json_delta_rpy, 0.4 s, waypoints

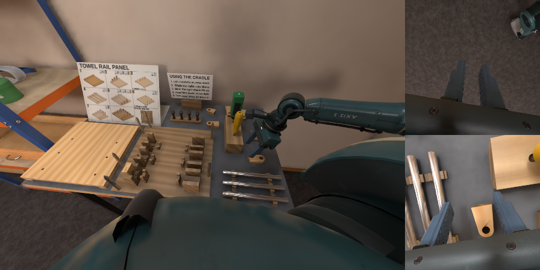R 341 -311 99, 11 29 -95, 93 -37 -1, 56. L 288 418 167, -1 1 -100, -71 -70 0, 20. Base. Head -20 48. Camera 103 -27 527, 63 -23 -74, -34 -94 0

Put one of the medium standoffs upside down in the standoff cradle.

{"right": {"position": {"x": -5.5, "y": -32.8, "z": -32.6}, "rotation": {"roll": -2.8, "pitch": 1.0, "yaw": 0.2}}, "left": {"position": {"x": 0.1, "y": 0.0, "z": -0.1}}, "base": {"forward": 0.0, "left": -0.1, "turn_left": 0.0}}
